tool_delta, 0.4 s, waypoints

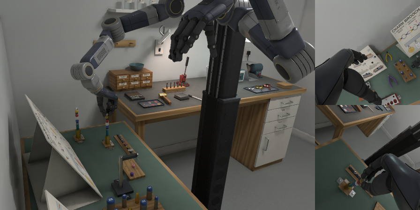R -204 455 1050, 0 100 0, 72 0 70, 5, tips 15 36 125, 24 55 126, 6 57 126, -10 40 66, -21 39 60. L 93 103 617, 0 100 0, 88 0 47, 96, tips 15 12 123, 21 -106 124, 4 -106 125, -13 -107 122, -28 -104 102. Base. Camera 617, 2 36 93, 100 -5 0

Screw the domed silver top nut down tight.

R500500501501499557495t502519493i497493495m499492496r500500496l501501496 L500500500 B500500500
